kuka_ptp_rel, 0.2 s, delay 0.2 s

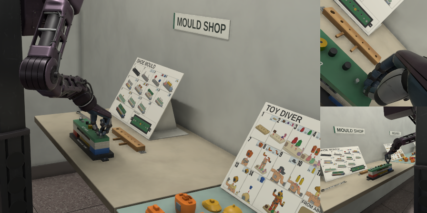R joints -43 26 -24 125 -32 -52 60, 198 -155 90, 1 0 -100, 98 -18 1, 0, tips 15 33 103, 20 43 104, 5 48 105, -8 35 50, -18 35 45. Torso joints 852. Base. Camera -674 -1326 594, 68 68 -27, 72 -70 4

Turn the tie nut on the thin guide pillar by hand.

PTP_REL {A1 2.89, A2 9.61, A3 -4.25, A4 -0.08, A5 5.52, A6 5.93, A7 -4.76}
GRIP(14.8)
SET_thumb({thumb_x -0.6, thumb_y -6.0, thumb_z 1.1})
SET_index({index_x 0.1, index_y 9.6, index_z 0.7})
SET_middle({middle_x 0.3, middle_y 5.5, middle_z 0.2})
SET_ring({ring_x 0.1, ring_y -0.4, ring_z 2.1})
SET_little({little_x 0.9, little_y -1.0, little_z 2.4})
SET_torso({t1 1.0})
